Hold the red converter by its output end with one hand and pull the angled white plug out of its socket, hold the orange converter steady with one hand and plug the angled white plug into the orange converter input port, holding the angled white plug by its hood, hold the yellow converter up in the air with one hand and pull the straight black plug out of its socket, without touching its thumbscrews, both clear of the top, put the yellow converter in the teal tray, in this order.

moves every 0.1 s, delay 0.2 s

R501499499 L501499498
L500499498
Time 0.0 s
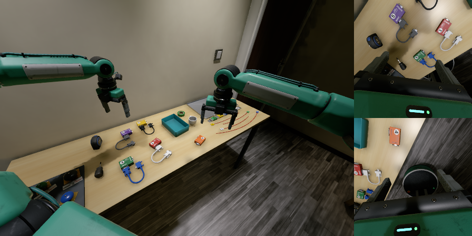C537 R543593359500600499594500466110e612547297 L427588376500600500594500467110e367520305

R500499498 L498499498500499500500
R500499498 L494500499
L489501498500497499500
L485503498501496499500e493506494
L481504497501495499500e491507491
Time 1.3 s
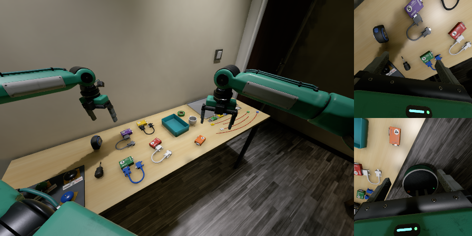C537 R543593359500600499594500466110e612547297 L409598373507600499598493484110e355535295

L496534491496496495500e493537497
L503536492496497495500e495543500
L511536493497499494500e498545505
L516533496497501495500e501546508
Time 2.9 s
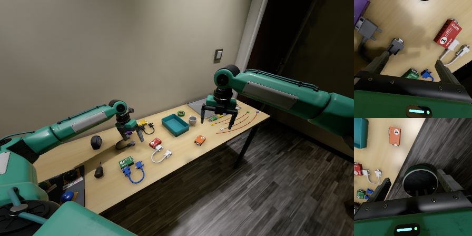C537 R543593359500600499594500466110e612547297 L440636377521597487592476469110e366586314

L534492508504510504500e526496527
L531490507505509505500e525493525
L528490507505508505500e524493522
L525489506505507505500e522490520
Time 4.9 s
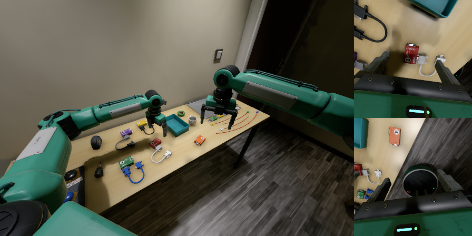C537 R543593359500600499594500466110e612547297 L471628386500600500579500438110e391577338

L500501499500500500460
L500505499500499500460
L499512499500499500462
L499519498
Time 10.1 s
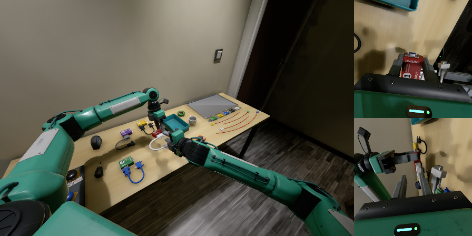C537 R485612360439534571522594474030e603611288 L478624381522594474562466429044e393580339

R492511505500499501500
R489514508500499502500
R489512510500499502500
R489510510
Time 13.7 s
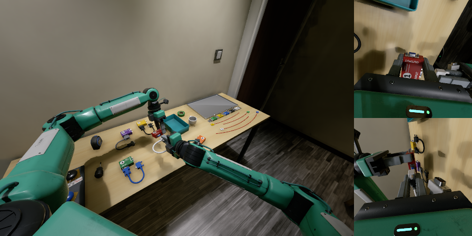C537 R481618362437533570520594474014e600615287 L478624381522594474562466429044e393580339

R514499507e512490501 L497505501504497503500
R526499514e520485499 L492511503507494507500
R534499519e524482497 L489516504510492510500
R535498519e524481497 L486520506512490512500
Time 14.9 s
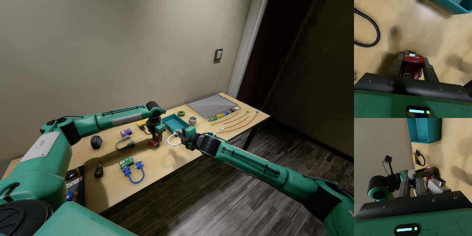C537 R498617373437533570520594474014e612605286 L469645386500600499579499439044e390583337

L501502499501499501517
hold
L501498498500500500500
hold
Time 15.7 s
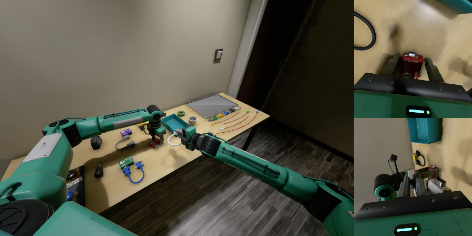C537 R498618373437533571520594474014e612606286 L469649386500600500580500440061e391585336

R500499495501501499500 L500493499
R499499491502503499500 L501486499
R498499483503507498500 L501473499
R497499477505511497500 L503465499e501486504
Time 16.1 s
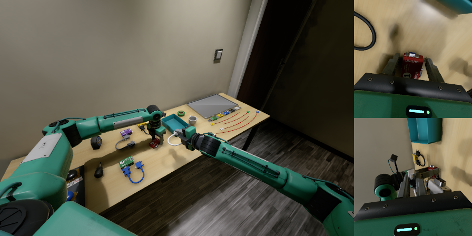C537 R498618373438533571521594475014e612606286 L469648386500600500580500440061e391585336

R496498470507514495500e480537485 L510462501
R495498466507516494500e476535486 L520467503
R496498466507516494500e474531488 L535478506500501500500
R496499468506515494500e473527490 L547487508500501500503
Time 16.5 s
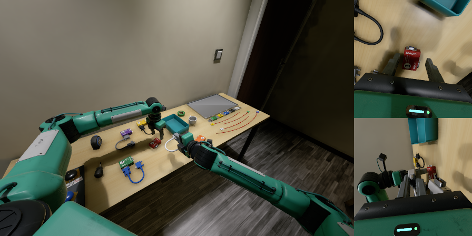C537 R497618364449531581522595478014e607619281 L471636386500600500580500440061e391580338

R498499474505512495500e477520493 L556496507500501501500
R498498481503509496500e483512497 L559499505500501500500
R498498488502505498500e490506499 L561502500
R499499495 L560503497501501500500
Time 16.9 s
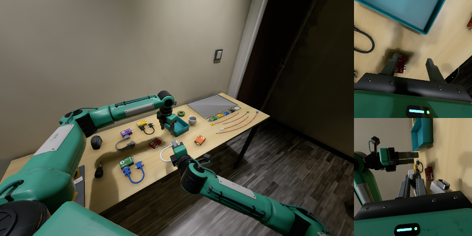C537 R495617352469527591526595481014e597630276 L489630389500600499579500439064e407579346

L561505493501502500500
L558506490
L552507488
L543507488
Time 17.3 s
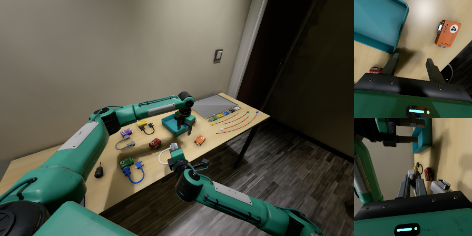C537 R495617349474526593527595482014e594632276 L513632389500600499578500437064e429581351

L530505490501501500500e528501500
L518503493
L508500496
L503500498
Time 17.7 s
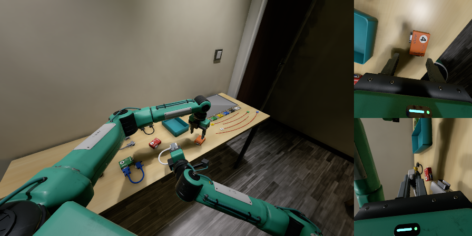C537 R495617349474526593527595482014e594632276 L531635385499600500577500436064e445583352

L500499499
hold
hold
L500499499
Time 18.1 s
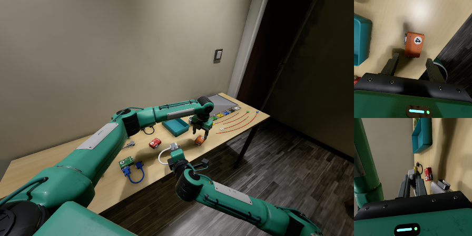C537 R495617349474526593527595482014e594632276 L534635384500600500577500436064e447582352

hold
hold
hold
L500502499
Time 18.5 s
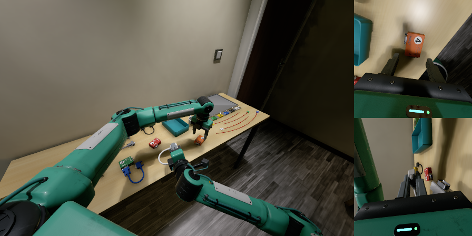C537 R495617349474526593527595482014e594632276 L534635384500600500577500436064e446582352

L500506499
L499512499
L499517499
L500521499
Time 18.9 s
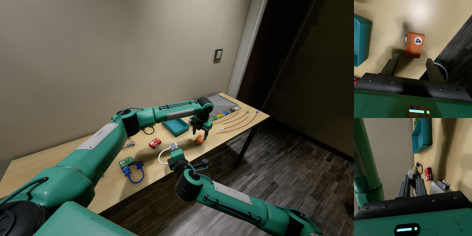C537 R495617349473526593527595482014e594632276 L534637384500600500577500436064e447583352

L500523499
L500518499
L500513498
L500506498
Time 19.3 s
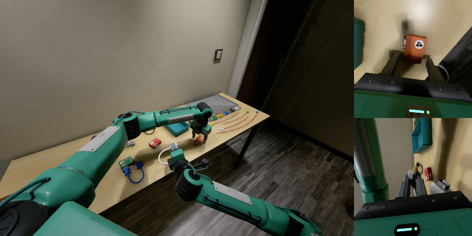C537 R495617349474526593527595482014e594632276 L534645384499600500577500436064e447587351

L500502499
hold
L500499499500499500467
hold
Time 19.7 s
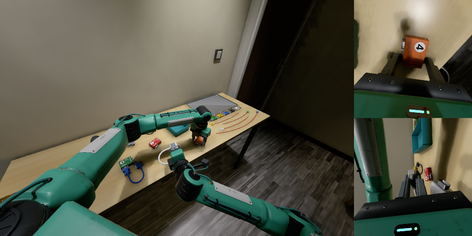C537 R495617349473526593527595482014e594632276 L534649384500600500577500436064e447589350

L500499499500500500500
hold
hold
hold
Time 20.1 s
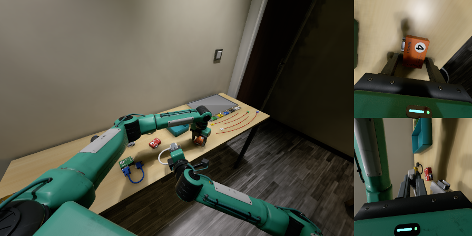C537 R495617349473526593527595482014e594632276 L534649384500600500577500437064e447589350

hold
hold
hold
hold
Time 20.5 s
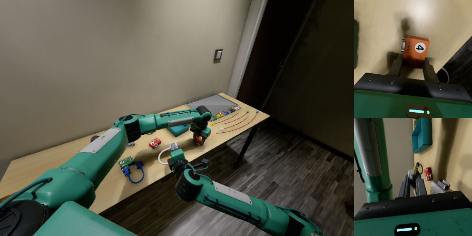C537 R495617349474526593527595482014e594632276 L534649384500600500577500436044e447589350

R502499500500501500500 L500491498
R503498503501502499500 L499481498500499500500
R506497508502504499500 L499467499499495500500e499483504
R509497512503506499500 L499459500498491501500
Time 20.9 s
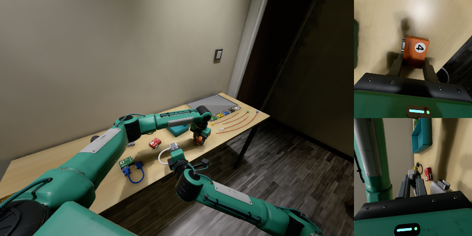C537 R495617349474526593527595481014e594632276 L534648384500600500577500436044e447589350

R512497515504507498500 L499463502497484502500
R513496517504508498500e497497505 L500472504496479503500
R514496519504508497500e497495507 L499480507495474503500
R514496519504508497500e496496506 L500484508494472502500
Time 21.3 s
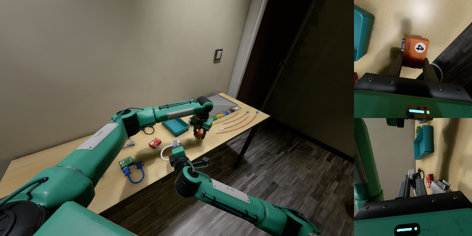C537 R498617354481523596528595483014e593632276 L533634384499600497585500447044e447582352

R513496518504508497500e496497505 L500487508494471501500
R513495518504508497500e495497506 L500485509494471501500
R513496518504508497500e495497506 L500486509494472500500
R514496518504509497500e494496506 L501486509494472500500
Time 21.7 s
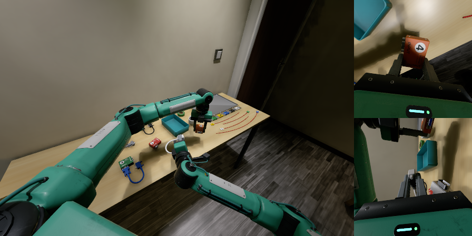C537 R504615363493518598529594485014e591630279 L533627388498599488599500484044e451580352

R514496518504509497500e494496506 L502486509494472499500
R513496518503508497500e494496506 L502486509494471498500
R513496517503508497500e494496507 L502486509494471497500
R514496518503508497500e494495507 L502486510495471497500
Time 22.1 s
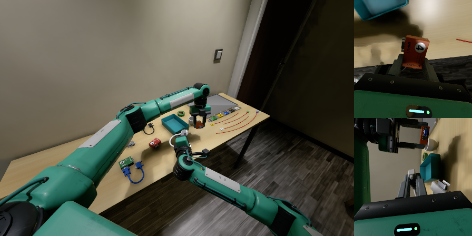C537 R509614371506512599532594487014e589629281 L533622392505598479597500524044e453578352

R514496517503508496500e494494507 L502486510495472496500
R513496517503508496500e493494508 L502486510495471496500
R513496517503508496500e492494508 L502486511496471495500
R513496517503508496500e492494508 L502486511496472495500
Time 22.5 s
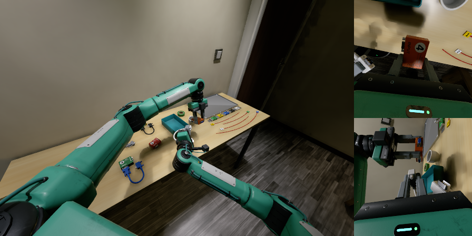C537 R515613379518507598535593487014e586627284 L534617397519595476579500562044e452578352

R512495515503507497500e492494508 L502487510497475495500
R510497513502506497500e493495507 L503488509498478495500
R508498509501505498500e495496505 L502491506499484497500
R505498504501503499500 L501494503499490498500
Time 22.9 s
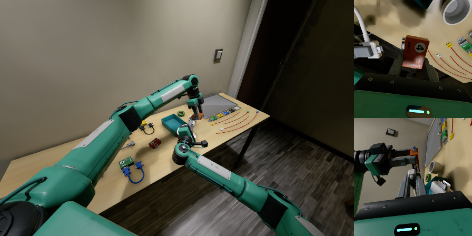C537 R520612386529502596539591487014e583624287 L535612402534592481549500587044e447578352

R503498501
L501498499
L501498498
hold
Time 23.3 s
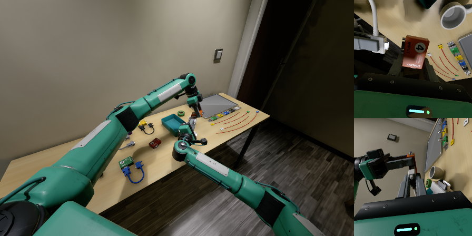C537 R522611390534500594540591486014e582623288 L535609404540591486533500594044e444579352

hold
hold
hold
hold
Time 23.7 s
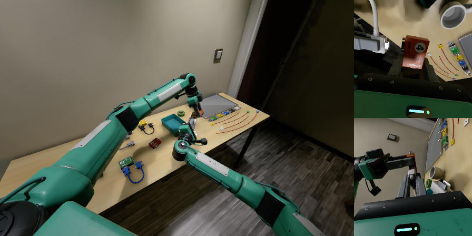C537 R522611390534500594540591486014e581623288 L535609404540591486534500594044e444579352

hold
R500499503
R500500507500500501500
R501501509 L501499498
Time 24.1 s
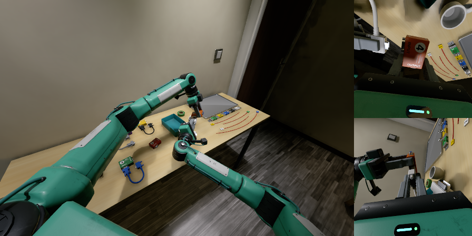C537 R522611390533500594540591486014e581623288 L535609404540591485534500594044e444579352

R501501509500499501500
R502500509500499501500
R503498507 L500498498
R502497505
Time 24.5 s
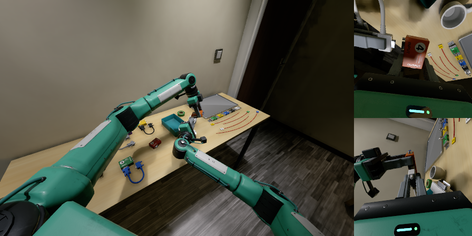C537 R522612393533500594539591486014e580623289 L536609404540591485534500594044e444579352

R502497503 L500498498500499500500
R501499502
R500501501
R501503500
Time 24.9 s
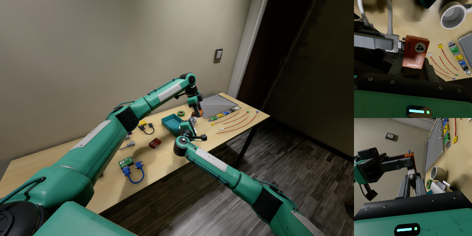C537 R523612396533501594538591486014e579622290 L535609404540591486533500594044e444579352

R503502500
hold
R504499501e502496502
R503498504e500494504
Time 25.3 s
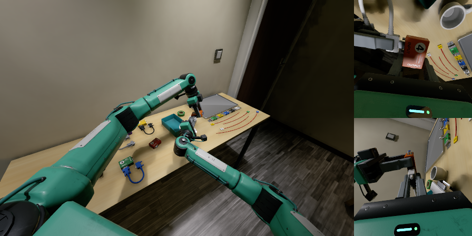C537 R523613396533500594539591486014e580622290 L535609404540591486533500594044e444579352

R502498506
R502499506501501500500 L499499494
R503499505 L499499491
R504500505502501499500 L499499490
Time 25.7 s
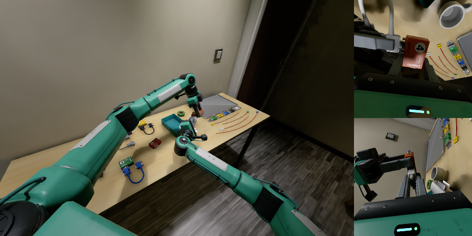C537 R523612397533500594538591486014e580621290 L535609405540591487533499594044e444579352

R505499507 L499499489
R506500509501502500500 L499500489
R506499510500502500500 L500499489
R507499510500501500500
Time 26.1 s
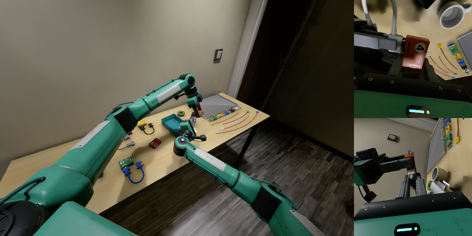C537 R523613398534498594539591488014e579621291 L535609404541591488533497594044e442580352

hold
hold
R507500507 L500500490
R506499505498499500500 L501500492
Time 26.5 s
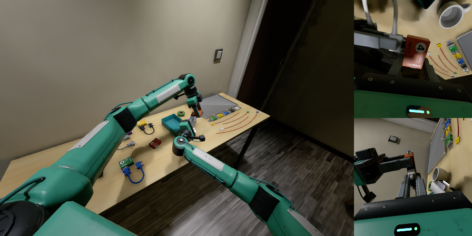C537 R523612398536497593539591488014e577621291 L535609404541591489534496594044e442580352

R505499501497498501500 L502500494
R503499498 L502500497
R502499496498498501500 L502500498
R500499496 L501499500
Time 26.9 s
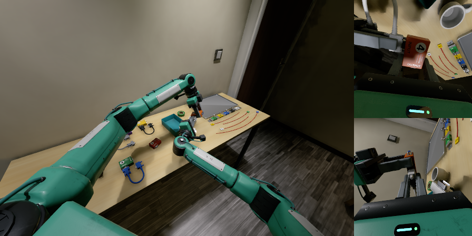C537 R523612397535499594539591487014e578622290 L535609403541590487533499594044e443580352

R499498496
R499499496
hold
R499499496
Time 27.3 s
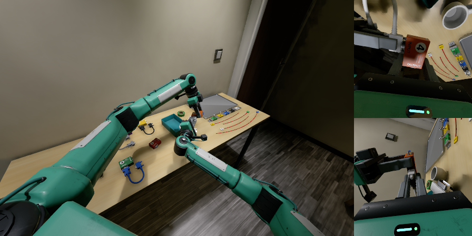C537 R523613397533501594538591486014e579622290 L535609403540590485532501595044e444579352

R499499496500500500516
hold
hold
hold
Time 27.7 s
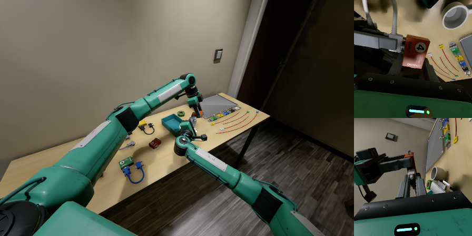C537 R523612397533501594538591486018e579622290 L535609403540590485532501595044e444579352

hold
R500499498
R500499496
R497498489e502500499
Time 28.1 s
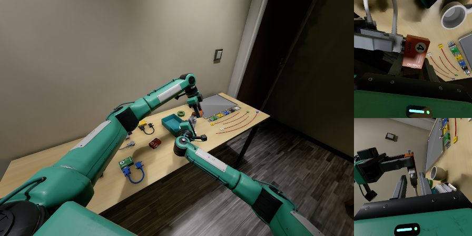C537 R523613396533501594538591486030e579622290 L535609404540590486533500594044e444579352

R495498481e503503497
R491498471e502507494
R489499463e501512491 L501498498500501500500
R487499457e501513489 L502498497500504501500
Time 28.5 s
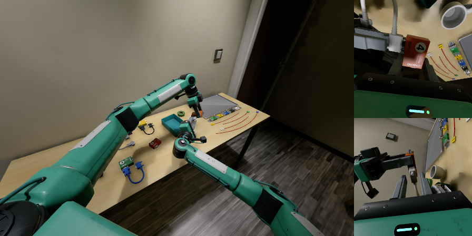C537 R522612392533501594538591486030e580623289 L535610404540590486533500594044e444579352

R489500454e501514488 L502498495501508502500
R491499452e502513487 L504497491501513503500
R492499450e502514486 L505497488502519503500
R494499450e502513486 L506497487503524504500
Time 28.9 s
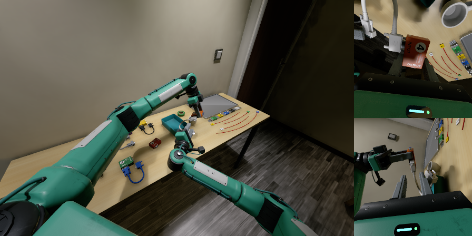C537 R517612376533501594538591486030e581628284 L536609403538591484538500592044e446579352

R495500451e502513486 L505499486503527505500
R496499458 L506499485504529505500
R497499468e496514485 L505498486504529504500
R498500480e494514485 L504499488504528504500
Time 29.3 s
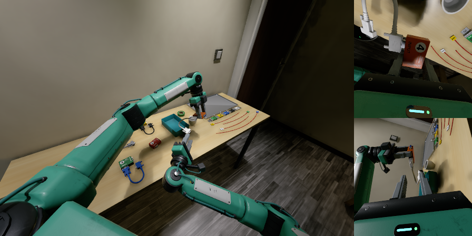C537 R514612356533501595538591486030e582634279 L538609399527593477565500576044e453575353

R499500489e495511488 L504500488505528503500
Re497505494 L503501488505528502500
L502502489505528502500
L502503489506528502500
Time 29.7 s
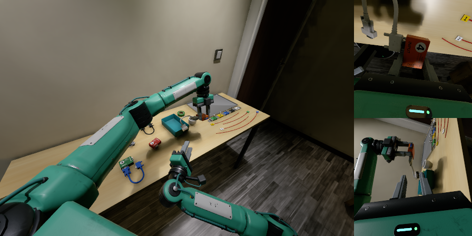C537 R513612347533501594538591486030e580639273 L540609394512596475590500543044e460572352

L502503489506528501500
L501503490506528500500e501497500
L501503491505527500500e501496500
L501504491505527499500
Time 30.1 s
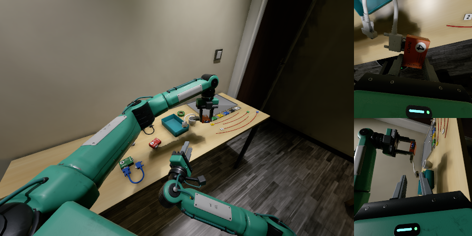C537 R513613347533501594538591486030e580639272 L541611390500598480600500503044e462572352

L501505491505528499500
L500506491505529498500
L500506492505528497500
L500507492505528497500
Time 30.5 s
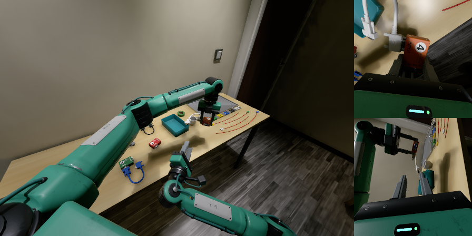C537 R513613347533501594538591486030e580639273 L541614386495599488593500463044e461571352

L500509492504527497500
L499513493504523497500e490506501
L499518494503519497500e489508500
L500524495501512498500e495511499
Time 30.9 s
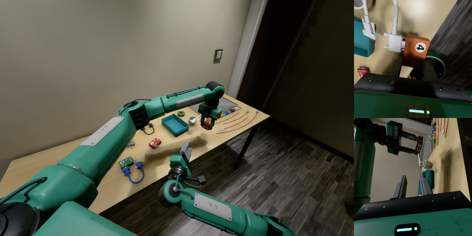C537 R513613347533501594538591486030e580639273 L541617383497600497571500430044e457574352

L500531497501507499500
L500535499
L500537499
L500537498
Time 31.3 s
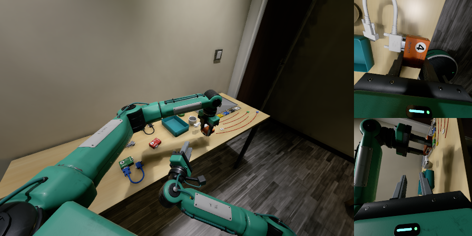C537 R513612347533501594538591486030e580639273 L541628382499600499556500417044e453578352

L500534499
L500526499
L500519499
L500510499
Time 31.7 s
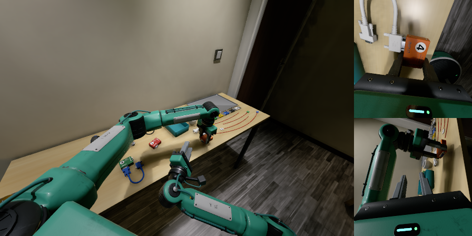C537 R513612347533501594538591486030e580639273 L541643382499600500555500417044e454586351

L500504499500500500517
hold
L500499499
hold
